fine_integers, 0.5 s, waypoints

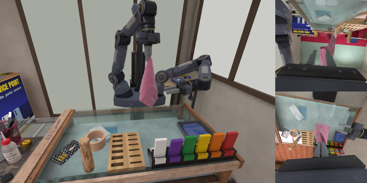R 475 -1 1302, 17 5 -98, -28 96 0, 2. L 448 127 1112, -1 -98 -21, 100 -1 0, 32. Base. Camera 1122 -107 1405, -91 8 -40, 8 100 2
47506,-90,130165,-4267,29375,341,191,44774,12702,111223,13683,13575,-11064,3193,0,0,0

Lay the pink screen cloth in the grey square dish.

47492,-6,130193,4205,29383,-405,388,43399,10756,110490,13530,13410,-11171,3193,0,11,0
